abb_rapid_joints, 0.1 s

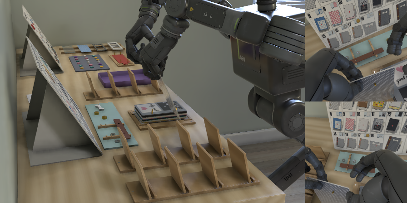R joints 142 30 -118 111 -74 39 -80, 467 29 214, -21 64 -74, 95 -5 -32, 26, tips 15 27 124, 24 67 125, 7 67 125, -10 40 66, -21 39 60. L joints 120 49 -91 113 97 -76 75, 458 120 185, -29 -33 -90, -95 -2 31, 0, tips 15 -42 124, 23 -52 125, 7 -53 125, -10 -43 56, -22 -42 51. Torso joints 191. Base. Camera 825 1295 531, -27 -90 -33, -96 29 0
T_ROB_R: MoveAbsJ [141.9,29.5,-118.2,110.9,-73.6,38.8,-80.2], vmax, fine, tool0;
T_ROB_R: g_MoveTo 25.8;
T_ROB_R: Set_thumb [14.7,26.5,124.0];
T_ROB_R: Set_index [23.7,67.3,124.9];
T_ROB_R: Set_middle [6.5,67.4,125.0];
T_ROB_R: Set_ring [-9.9,40.4,66.2];
T_ROB_R: Set_little [-21.4,39.3,59.8];
T_ROB_L: MoveAbsJ [120.0,49.2,-91.0,112.7,96.8,-76.1,75.5], vmax, fine, tool0;
T_ROB_L: g_MoveTo 0.0;
T_ROB_L: Set_thumb [14.6,-42.1,123.5];
T_ROB_L: Set_index [22.7,-52.4,125.3];
T_ROB_L: Set_middle [6.8,-52.9,124.5];
T_ROB_L: Set_ring [-10.3,-43.3,55.6];
T_ROB_L: Set_little [-21.9,-41.9,50.7];
Set_torso [190.9];
Set_base [0.0,0.0,0.0];

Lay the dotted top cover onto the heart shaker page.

T_ROB_R: MoveAbsJ [141.9,29.1,-118.5,111.3,-74.3,38.1,-78.9], vmax, fine, tool0;
T_ROB_R: g_MoveTo 25.0;
T_ROB_R: Set_thumb [14.7,27.6,124.0];
T_ROB_R: Set_index [23.5,67.0,124.7];
T_ROB_R: Set_middle [6.6,66.4,125.0];
T_ROB_R: Set_ring [-9.9,40.6,65.6];
T_ROB_R: Set_little [-21.2,39.3,59.8];
T_ROB_L: MoveAbsJ [120.0,49.3,-90.9,112.6,96.8,-76.0,75.3], vmax, fine, tool0;
T_ROB_L: Set_thumb [20.9,-77.7,102.1];
T_ROB_L: Set_index [18.8,-32.4,115.2];
T_ROB_L: Set_middle [4.3,-35.1,113.7];
T_ROB_L: Set_ring [-10.6,-43.7,55.4];
T_ROB_L: Set_little [-21.5,-41.8,50.7];
Set_base [-0.1,-0.1,0.0];
